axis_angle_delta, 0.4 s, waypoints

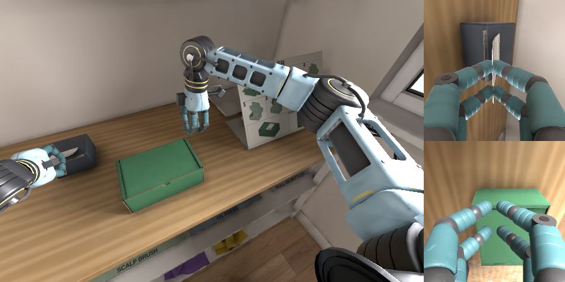R 546 -129 150, -1 13 -99, -99 -11 0, 4, tips 18 -10 131, 19 10 131, -19 11 131, -19 -10 131. L 574 268 133, 80 9 -59, 59 6 81, 0, tips 19 3 129, 19 -7 130, -19 -6 129, -19 4 130. Base. Camera 130 -29 514, 66 -26 -71, -36 -93 0

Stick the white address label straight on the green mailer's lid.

right position: 0.0 0.0 0.0; gripper: 0.4; thumb: 0.0 0.0 -0.1; index: 0.0 0.0 0.0; middle: 0.0 0.0 0.0; ring: 0.0 0.0 0.0
left position: -2.8 -6.1 4.7; thumb: 0.0 -2.1 -1.4; index: 0.0 3.2 -2.4; middle: 0.0 3.1 -2.3; ring: 0.0 -3.2 -2.5
base: 0.0 0.0 0.0
